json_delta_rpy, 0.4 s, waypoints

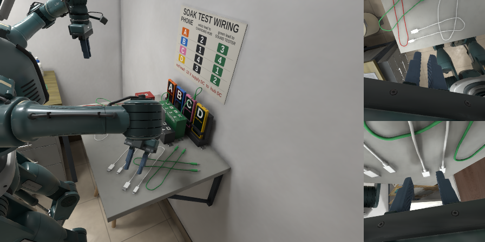R 372 -199 43, -48 -42 -77, 66 -75 0, 40. L 327 233 312, 7 -3 -100, -44 -90 0, 13. Base. Camera 192 -689 606, 49 68 -55, 85 -51 14

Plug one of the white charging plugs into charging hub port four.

{"right": {"position": {"x": -18.7, "y": -17.5, "z": -13.5}, "grip": 0.23}, "left": {"position": {"x": 0.3, "y": 0.2, "z": -0.4}, "rotation": {"roll": 0.0, "pitch": 0.1, "yaw": 0.2}}, "base": {"forward": -0.1, "left": -0.1, "turn_left": 0.0}}
